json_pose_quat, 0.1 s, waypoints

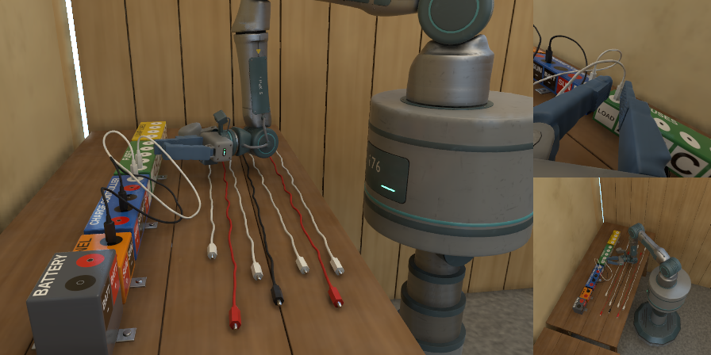R 567 -242 878, 97 22 9, 22 -97 7, 17. Base. Camera 670 762 1160, -31 -89 -34, -95 33 0
{"arm": {"position": [0.567, -0.242, 0.878], "rotation": [0.056, -0.668, -0.100, -0.736], "gripper": 0.017}, "base": [0.000, 0.000, 0.000]}

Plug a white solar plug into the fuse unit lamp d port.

{"arm": {"position": [0.526, -0.216, 0.898], "rotation": [0.091, -0.591, -0.295, -0.745]}, "base": [0.000, 0.000, -0.001]}
